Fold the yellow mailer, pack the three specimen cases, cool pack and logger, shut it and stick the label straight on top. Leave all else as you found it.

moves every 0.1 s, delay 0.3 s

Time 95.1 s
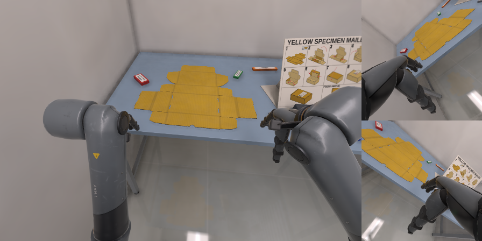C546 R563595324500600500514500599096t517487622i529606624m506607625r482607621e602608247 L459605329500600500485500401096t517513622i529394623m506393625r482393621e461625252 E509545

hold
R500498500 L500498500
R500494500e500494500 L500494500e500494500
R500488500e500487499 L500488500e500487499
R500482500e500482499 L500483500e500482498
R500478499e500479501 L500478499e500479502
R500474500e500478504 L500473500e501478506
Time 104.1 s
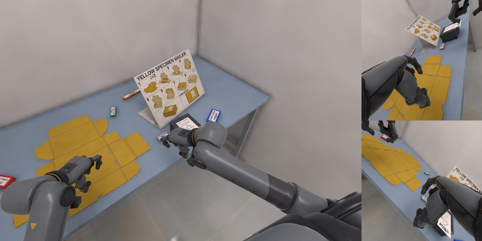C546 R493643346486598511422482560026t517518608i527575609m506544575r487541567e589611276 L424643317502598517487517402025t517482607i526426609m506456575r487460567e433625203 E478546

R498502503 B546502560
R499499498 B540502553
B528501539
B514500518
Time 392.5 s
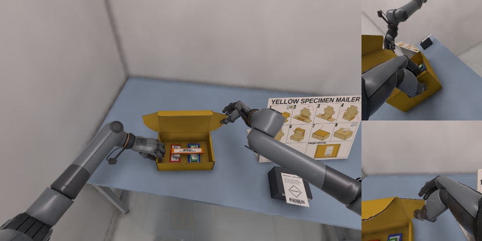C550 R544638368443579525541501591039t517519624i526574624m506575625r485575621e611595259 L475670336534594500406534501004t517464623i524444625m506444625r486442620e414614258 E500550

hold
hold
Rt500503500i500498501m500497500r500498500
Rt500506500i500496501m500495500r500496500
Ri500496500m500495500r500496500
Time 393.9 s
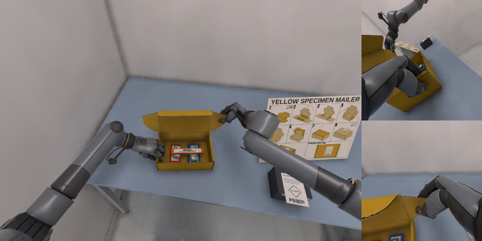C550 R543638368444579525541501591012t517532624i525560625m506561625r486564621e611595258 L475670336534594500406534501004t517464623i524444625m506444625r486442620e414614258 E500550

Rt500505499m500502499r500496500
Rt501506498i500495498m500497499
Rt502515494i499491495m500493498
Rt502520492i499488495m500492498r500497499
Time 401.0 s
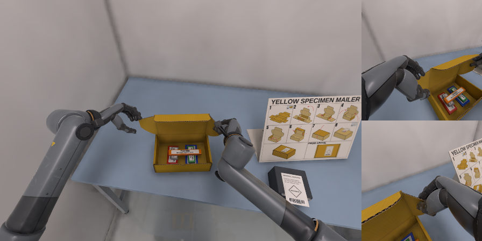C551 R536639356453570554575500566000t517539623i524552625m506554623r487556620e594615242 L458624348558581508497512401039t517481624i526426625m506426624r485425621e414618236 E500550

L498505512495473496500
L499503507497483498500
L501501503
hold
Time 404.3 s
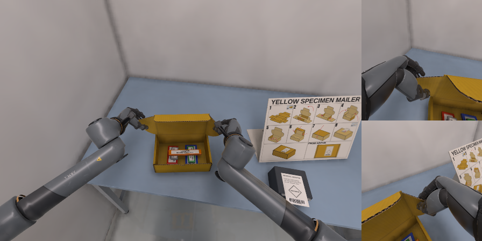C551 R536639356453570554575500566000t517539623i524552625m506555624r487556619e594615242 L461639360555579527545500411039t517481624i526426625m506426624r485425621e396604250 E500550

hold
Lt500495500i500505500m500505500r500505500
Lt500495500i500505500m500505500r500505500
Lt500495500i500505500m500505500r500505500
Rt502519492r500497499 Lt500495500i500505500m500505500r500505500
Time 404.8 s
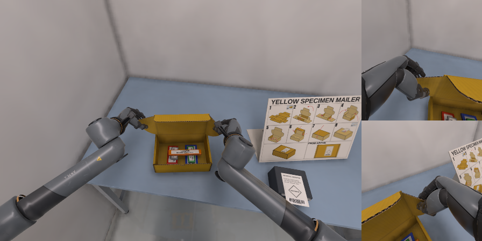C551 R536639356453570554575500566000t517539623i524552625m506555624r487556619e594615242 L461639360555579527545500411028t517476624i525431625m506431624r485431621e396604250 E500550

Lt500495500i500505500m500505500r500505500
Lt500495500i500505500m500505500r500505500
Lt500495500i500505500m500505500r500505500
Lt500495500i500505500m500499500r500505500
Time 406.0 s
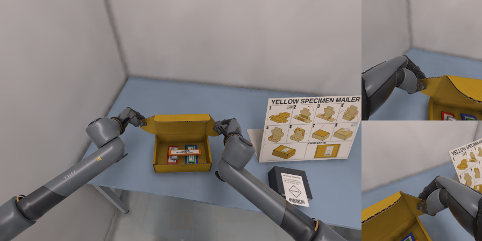C551 R536639356453570554575500566000t517539623i524552625m506555624r487555619e594615242 L461639360555579527545500411000t517461623i524447624m506440624r486441622e396604250 E500550

Li499513494
Lm500506498
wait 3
L500500499500499499500
L500500497500498499500
L500500497
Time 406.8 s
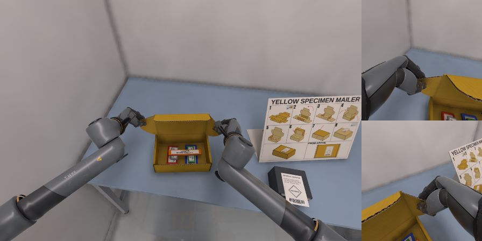C551 R536639356453570554575500566000t517539623i524552625m506555624r487555619e594615242 L461639360555579528545500411000t516459623i524448624m506441624r486441622e396604250 E500550

L500500497500498499500
Rr500496498 L500500497500498499500
R499500498 L501501495500497499500t505476489m500506497r501507497
R497501496t503520492 L502501493501494498500
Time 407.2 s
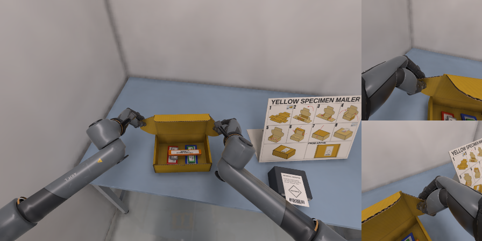C551 R536639356453570554575500566000t517539623i524552625m506555624r487555619e594615242 L461639359555578529547500412000t516459623i524448624m506441624r486441622e397605248 E500550

R495501495t503522491i499485493 L503502490501492497500e509510487
R494500495501502501500t503523490i499484492 L504502488502490497500e512512486
R493500496501503501500i499483492r500498499 L506502487502489497500
R492500496501504501500 L509503488502489496500
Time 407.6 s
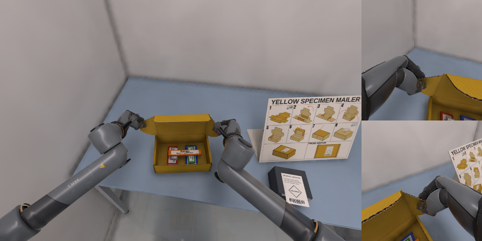C551 R535639355453569554576500565000t517539623i524553625m506554624r487554618e594615241 L461639356553577536555500417000t517459623i524447624m506441623r486442621e399608244 E500550

R492500497501504501500 L512503488502488496500r500504498
R491501497502504501500i498481491m500496498r500503502 L514504488502487496500
R490501497502504501500 L516504490503487496500i499516493
R490501498501504501500 L518504491503487496500r500500501
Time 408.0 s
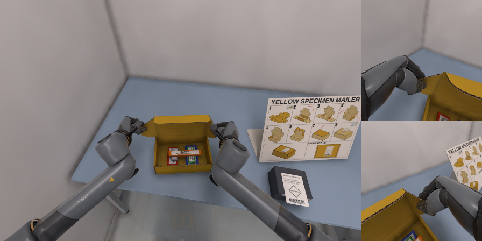C550 R533639353456568559580500560000t518540623i524554625m506554623r487552618e590617240 L464639352549573548570501428000t517458622i524446624m506443623r487444619e407614238 E500550

R490500499501504501500t501523490i498481492m500498499r500500501 L519503493503487496500
R489500500502504501500 L520503496504488497500e528510499
R488501500502504501500 L521503498504488497500t502478490i499517493m500501500r500501500e527509502
R487501500501505501500t500522490r500498499 L520503499503489498500e527508505
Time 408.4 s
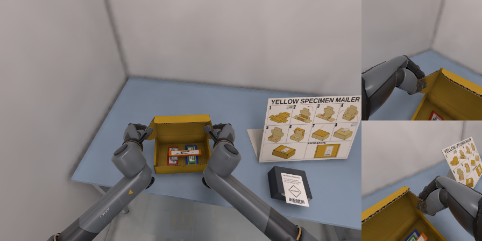C550 R531640353460567563584500554000t518539623i524555626m506553623r487555620e585620240 L468640349542569559582500442000t518458622i524444625m506444622r487445620e419621233 E500550

R488501500501503502500 L517502501502492498500
R491501501501500501500 L512502502501497499500
Lt500479490r500501500
hold
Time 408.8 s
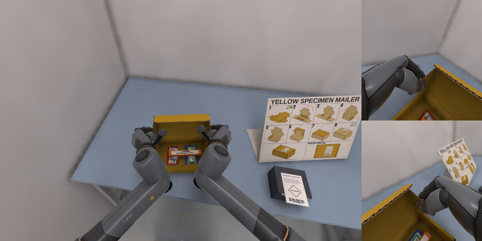C550 R528639353465565568589500546000t519540623i524557626m506554623r487553619e579622241 L473640348531564570591500460000t520458623i525441626m506444622r487446620e430624234 E500550

L507502501500503499500
hold
Lt499479490i498521491r500501500
Rt498521490i498478490m500498499
R492501501 L507502501
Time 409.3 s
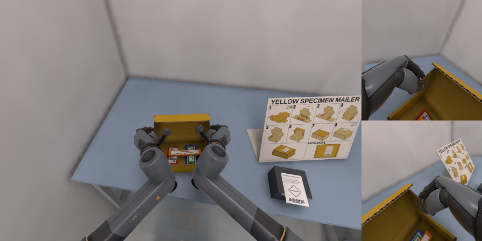C550 R528640353466565568589499545000t519540623i524557626m506553623r487553619e579622241 L474640348530564570592500460000t520458622i525440626m506444622r487447620e431624234 E500550

R490501500500495501500 L510502501500502500500t498480490m500501500r500501500
R489502498501494501500 L511503499501502499500
R491504495502495502500 L510505496
R492506492502496502500 L509507493502503498500t497481491i498523491r500502500
R492507491502496502500t498519491i498476490e507498493 L508509492503504498500
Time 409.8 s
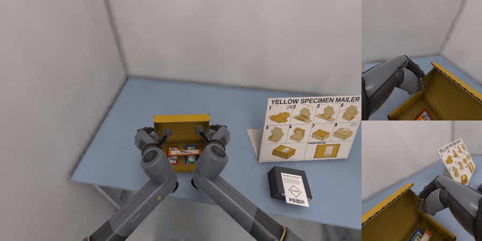C550 R527640352465564568588499547000t519541623i525559626m506555623r487553619e579622240 L475640348529564571592501462000t520457622i525439626m506443623r487448620e432624234 E500550

R492509491502496503500 L508510492502504498500
R493511491502496503500 L508512492502504498500
R493513491503496502500 L507514492502504498500r500502499
R493514491502496502500 L507515492502504498500
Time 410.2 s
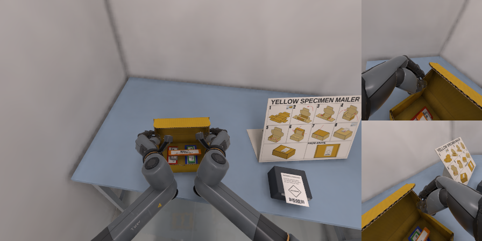C550 R527642349463561570588499547000t518541622i525560626m506555624r487553619e581621237 L475642344530560574593501462000t518457622i525438626m506443623r487450620e431624230 E500550

R493515492502496503500 L507516493502504498500
R494516493502496503500 L507516494502504499500
R494517494501497502500 L506517495502504499500
R494517495501497502500 L506517496501504498500
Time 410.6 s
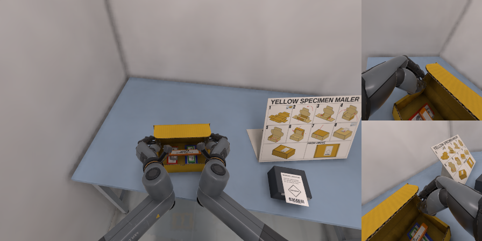C550 R527646345461556573588499547001t517540622i525560627m506555624r487553619e583621232 L476646341531555577593501462001t517458622i525439626m506443623r487451619e429623227 E500550

R494514496501496502500 L507514497500504498500
R495509498 L507509498
hold
L506503501499503500500
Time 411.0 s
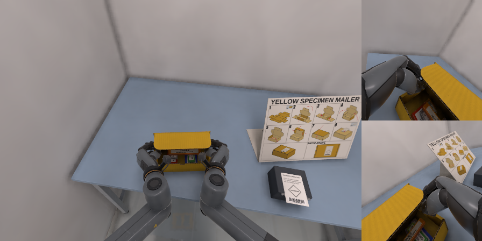C550 R527651342460552576588499548002t516540623i525560626m506555624r487553619e584620229 L476651338532552579592501462001t516459622i525438626m506443623r487451619e428623224 E500550

Ri498474490m500497499
Lt502480492i498525490
R497502502t501511496i499485495m500498499 L503502502
R502502502t500501500i500499500m500500499 L496501501e489497501
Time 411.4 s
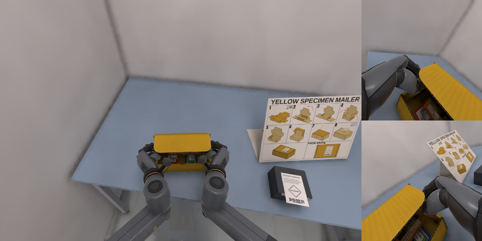C550 R527651341459551576588499548002t516539623i525560627m506555624r487553619e584620229 L476652337532551580593501462001t516458622i525438626m506443623r487451619e427623224 E500550

R504501502t500499500i500501500m500501500r500501500 L493501501
Ri500502499m500502500r500502500 L496502501i498528487
Rt500498499i500502499m500503500r500503500
Rt500497499i500503499m500503500r500503500 Lt504479490i498525488
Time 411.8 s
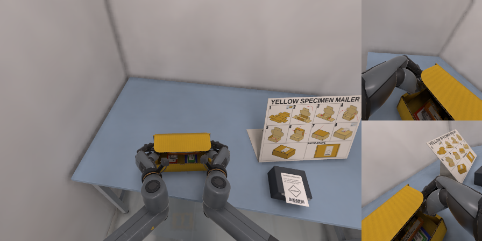C550 R529651341458552575587500549004t516538623i525561627m506556624r487553619e585619228 L474651337533551579592500461000t515459623i525441626m506443623r487451619e425622223 E500550

Rt500491500i501509499m500508500r499509501
Rt500486501i501513498m500510500r499510501
R504500494t501484501i501513498m500514500r499513501e506497497
R511499482t501489501i501506500m500511501r499511501e513492486
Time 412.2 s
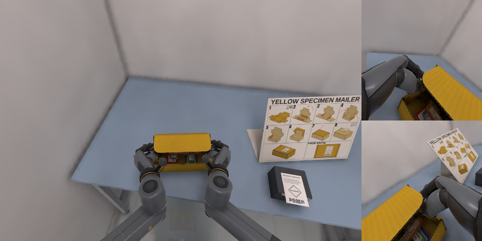C550 R528651341457552574586500550012t516534622i525565626m506560624r486558619e586619228 L473651337534552579592500461000t515459623i524442625m506444623r487451619e424622223 E500550

R518498477i500501500r499509501e517489480
R523497484i500498500e516488481 Lt505478491m500499500
R526497492e510490479
R527497494i500499500e504491477 Lt505479491i498523489m500503498
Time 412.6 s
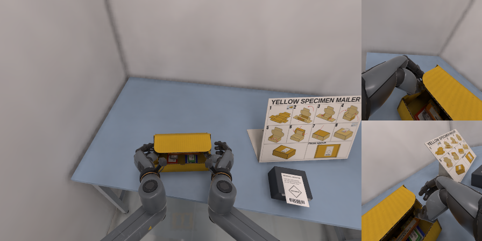C550 R533651335457552574586500550040t517519624i526577625m506574624r485573621e590616223 L473651337534552579592500461000t515460623i524442625m506444623r487451619e424622223 E500550

R521494496500496496500e504491479
R510486500501487487500e515488493
R501481503501480481500e527483507
R497478505501478479500e534479516
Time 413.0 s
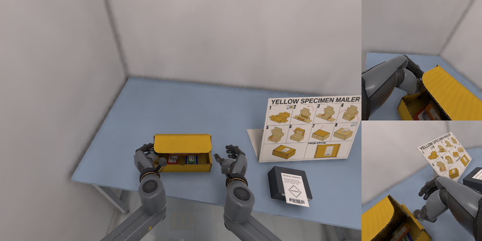C550 R543649332456553573585498552040t517518624i526575624m506575624r485575621e594612214 L473652337534552579592500460000t516460623i524443625m506445622r487451619e424622223 E500550

R496478505501478479500e535475521
R496479504501478479500
R496479504500477479500
R495479504500477478500
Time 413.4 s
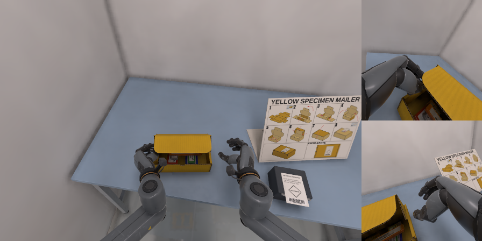C550 R543640333454566560561474575040t517518624i526575624m506575624r485575621e607603219 L473652337534552579592500460000t516460623i524443625m506445622r487451619e424622223 E500550

R493480505501478479500e527462533
R488481505500479479500
R479482506498482480500
R464484506496486482500
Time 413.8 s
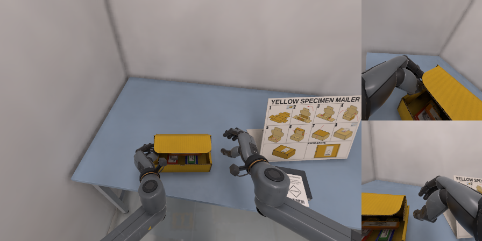C550 R540631335461581544516459590040t517518624i526575624m506575624r485575621e620588232 L473652337534552579592500460000t516460623i524443625m506445622r487451619e424622223 E500550

R453488506494490484500
R449490506493491484500e476514561
R448492505493491484500e468513562
R447494505494491484500e460513560
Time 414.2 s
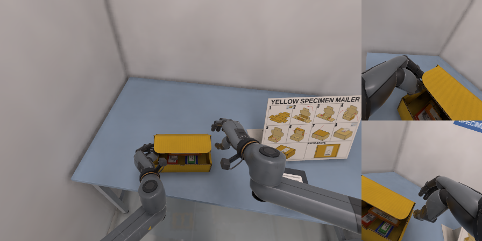C550 R527626336474590534491463592040t517518624i526575624m506575624r485575621e620584253 L473652337534552579592500460000t516460623i524443625m506445622r487451619e424622223 E500550

R450502504496493488500e457515549
R454514502498496494500e459519532
R465519500e468517516
R483511500
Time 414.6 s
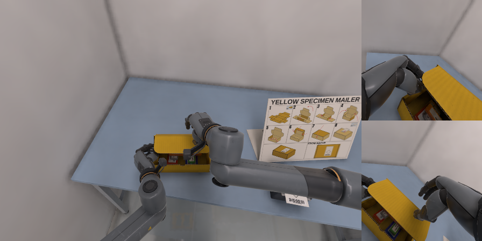C551 R505625338492597524472475593040t517518624i526575624m506575624r485575621e603590277 L473652337534552579592500460000t516460623i524443625m506445622r487451619e424622223 E500550

hold
R501500500
Lt505479492i498524489
R499503499500497500500 Lt503488496i499514495m500501500
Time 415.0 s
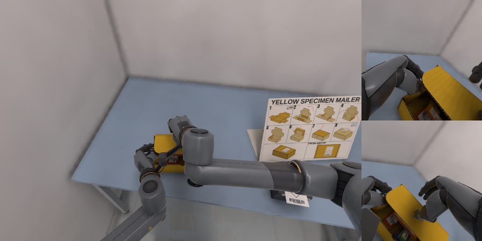C550 R496630338493597523470476592040t517518624i526575624m506575624r485575621e595595281 L474652337534552579592500460000t516460623i524443625m506445622r487451619e424622223 E500550

R498510497501490501500 Lt500499500i500501500m500501500
R499512496501489501500 Lt499500500i500499500m500499500r500499500
R501507497501494500500 Lt500501499i500498499m500497500r500498500
Lt500501499i500498499m500497500r500497500
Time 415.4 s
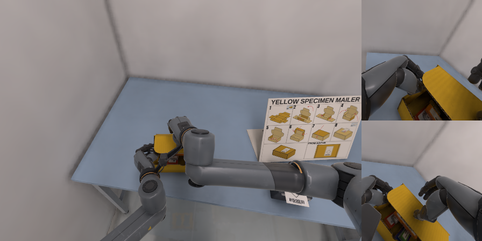C550 R495632337491597523464475590040t517519624i526575624m506575624r485575621e597594280 L474652337534552578592500460001t516461623i524443625m506446622r487451619e424622223 E500550

Lt500502499i500498499m500496500r500497500
Lt500510500i501492500m500491501r499489501
Lt500515501i501487500m500486502r499484501
L498499494t501518501i501484500m500482502r498480502
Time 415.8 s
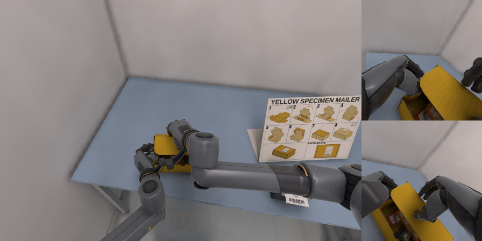C551 R495633336490597524460474588039t517519624i526575624m506575624r485575621e598594279 L474652337534552578591500460005t516463623i525440624m506442622r487449619e424622223 E500550

L492498482t501518501i502484500m500481502r498480501
L479497475t500515500i501487500m500484501r499487501
R499500500 L462495477m500491500r499488500
L457494487495502503500m500498500e466479483
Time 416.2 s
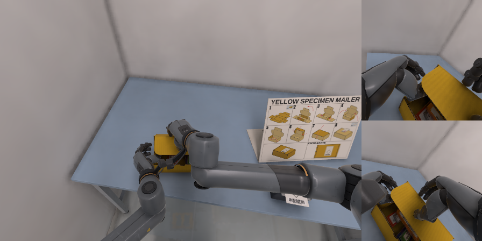C551 R495633336490597524460474588040t517519624i526575624m506575624r485575621e598594279 L472652334534552578591500459043t517482624i526423625m506422624r485427621e422620220 E500550

L468493501486507510500e470485502
L480493511479511516500e477493519
R501501501 L486493514475513518500e481496530
Rt500499500 L486493514475513518500e483495538
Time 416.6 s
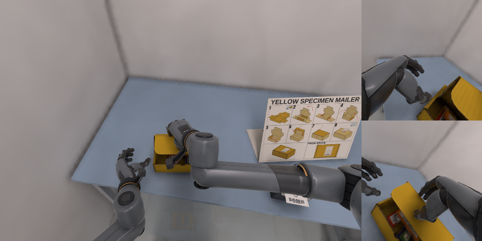C550 R495633336490597524460474588040t517519624i526575624m506575624r485575621e598594280 L457650328535561571589502455060t516491624i527415625m506415624r484415621e410613214 E500550

L487494513475513518500e485495542
L487495512475513518500e489495546
L487495513475513518500e493494548
L489495514474513518500e498493551
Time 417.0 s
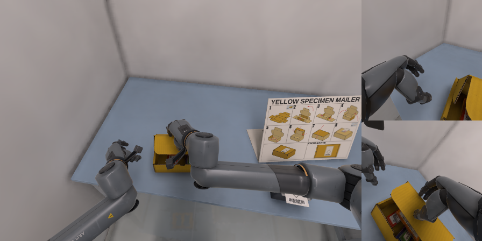C550 R495633336490597524460474588040t517519624i526575624m506575624r485575621e598594279 L450648332525590536578504437060t516491624i527415625m506415625r484415621e402611229 E500550

L492496514474513517500
L495497515478516515500
L499498517486521511500
Rt499500500 L505498519492526506500
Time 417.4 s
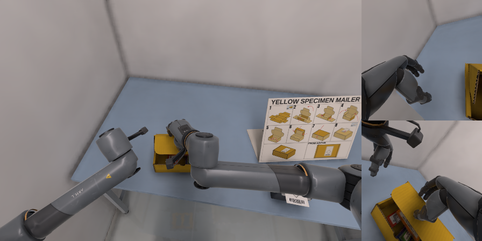C551 R495633336490597524460474588040t517518624i526575624m506575624r485575621e598594279 L445647336504600496564495423060t516491624i527415625m506415625r484415621e401608250 E500550

L511499521497530501500
L516499523499532498500
L518499523500533497500
L519500523500533496500
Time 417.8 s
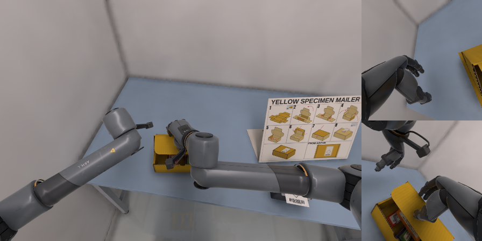C550 R495633336490597524460474588040t516518624i526575624m506575624r485575621e598594279 L447646345488598484526487404060t516491624i527415625m506415625r484415621e399603261 E500550

L519502522500533496500e496486516
L521506522502532495500
L526514522507530491500
L531523521511527486500
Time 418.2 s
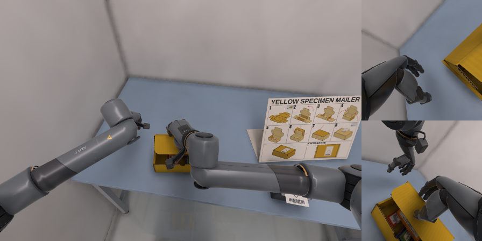C550 R495633336490597524460474588040t516519623i526575624m506575624r485575621e598594279 L454646354485598488483486403060t516491624i527415625m506415625r484415621e398597267 E500550

Rt501500500 L532529518513526484500
L527536512511521486500
L517543504507511491500
L509540498503504496500
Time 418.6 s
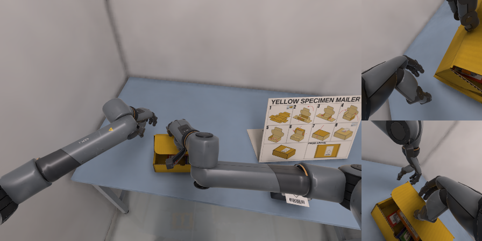C550 R495633336490597524460474588040t516519624i526575624m506575624r485575621e598594280 L467655364500600504442504418060t516491624i527415625m506415625r484415621e400597271 E500550

L503523497501501498500
L501507498501500499500
hold
hold
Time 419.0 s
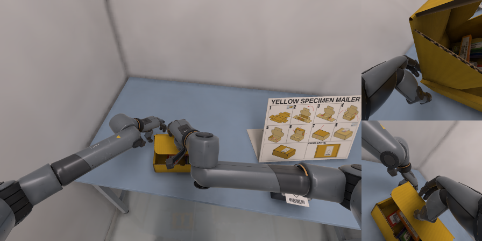C551 R495633336490597524460474588040t517519623i526575624m506575624r485575621e598594279 L471669365509599510434513426060t516491624i527415625m506415625r484415621e404601271 E500550

L501501497
R500502500 L502502493
R500507497501500501500 L503502492
R500515495502500501500i500500501 L503502492
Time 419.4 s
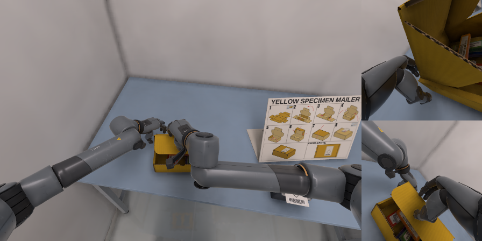C551 R495633336490597524460474588040t517519623i526575624m506575624r485575621e598594279 L472670364509599511435514426060t516491624i527415625m506415625r484415621e405602270 E500550

R501522494504500502500t500501500 L501502495
R501525494507500503500
R501523496509500504500e502513481
R501520498510500504500e501511482
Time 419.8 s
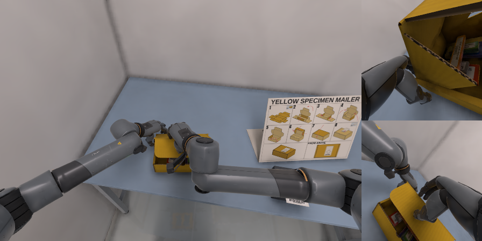C550 R495638335488595527460470587040t517518624i526575625m506575624r485575621e599597276 L473670361509599511435514426060t516491624i527414625m506415625r484415621e404603268 E500550

R502516501511500505500t499502500e500511483
R502514504511500505500
R502511507510500504500i500499499
R501509507509500504500i500499499
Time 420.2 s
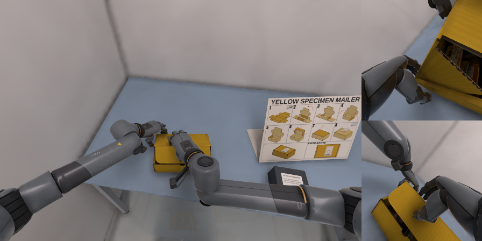C550 R495645334482590541463455582041t517518624i526576625m506575624r485575621e599602268 L473671361509599511435514426060t516491624i527414625m506415625r484415621e404603268 E500550

R501507504t500502500 Li500501500
hold
R500502502t500503500i500499500
Li500502500
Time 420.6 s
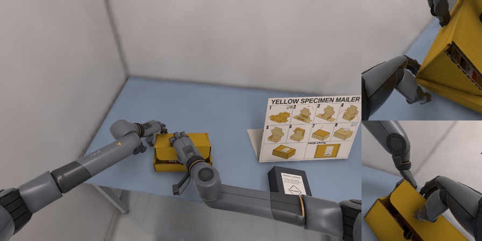C550 R496648336477583551466444576041t517518624i526575625m506575624r485575621e598605264 L473670361509599511435514425060t516491624i527414625m506415625r484415621e404603268 E500550

hold
hold
R500502503501499500500
R501504504502498501500 Li500502501
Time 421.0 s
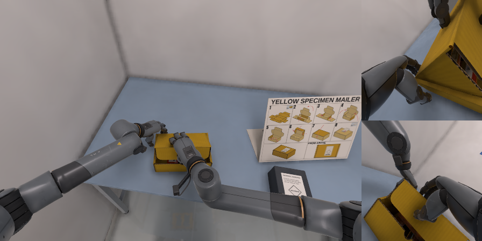C550 R495648336477583551466444576040t517518624i526575625m506575624r485575621e598605264 L473670361509599511435514425060t516492624i527414624m506415625r484415621e404603268 E500550

R501506503504499501500i500498500
R501508501505500502500
R501510499505500502500
R501511497504500502500
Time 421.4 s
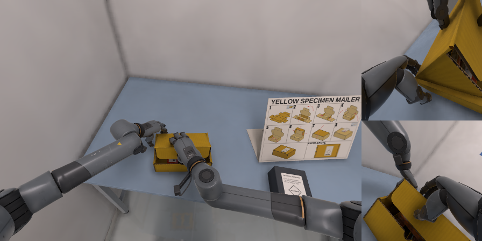C550 R496649336475581553465442574040t517519624i526575625m506575624r485575621e598605263 L473670361509599511435514425060t516492624i527414625m506415625r484415621e404603268 E500550

R501514496505500502500
R501514496506500502500 Li500503499
R501510498504500502500
Rt500502499
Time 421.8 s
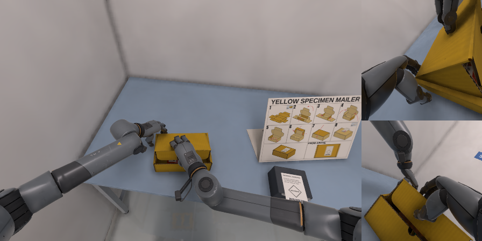C550 R496654334473576559468435569040t517519624i526575625m506575624r485575621e598607260 L473670361509599511435514425060t516492624i527414625m506415625r484415621e404603268 E500550

hold
hold
Rt500503500
Rt500499500i500501500m500503500r500503500
